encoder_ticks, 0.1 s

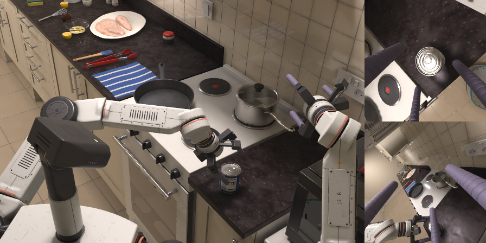R joints 143 97 94 103 83 79 -36, 507 -536 1321, 94 28 -18, 31 -93 19, 116. L joints 118 -8 86 80 81 71 -14, 520 -341 1006, 30 -44 -85, -96 -14 -26, 116. Torso joints 588. Camera -578 -382 1977, 79 14 -59, 18 -98 2
3680,3149,3114,3225,2989,2944,1638,116,3388,1956,3030,2955,2967,2860,1887,116,588

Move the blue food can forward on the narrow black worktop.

3680,3148,3114,3226,2989,2944,1638,116,3356,1919,3014,2923,2953,2832,1887,116,588
